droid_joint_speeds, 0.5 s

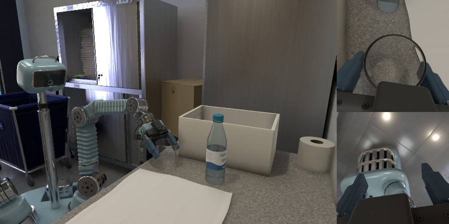R joints -22 10 2 69 -20 109 18, 425 -203 924, 0 0 -100, 0 -100 0, 94. L joints 69 -27 25 92 12 50 -19, 390 505 968, 65 40 -65, 52 -86 0, 94. Torso joints 249. Camera 1181 305 1322, -94 25 -24, 25 97 0

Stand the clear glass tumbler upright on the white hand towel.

[0.00, 0.00, 0.00, 0.00, 0.00, 0.00, 0.00, 0.00, 0.01, 0.03, 0.03, -0.02, -0.02, -0.02, 0.01, 0.43, 0.000]
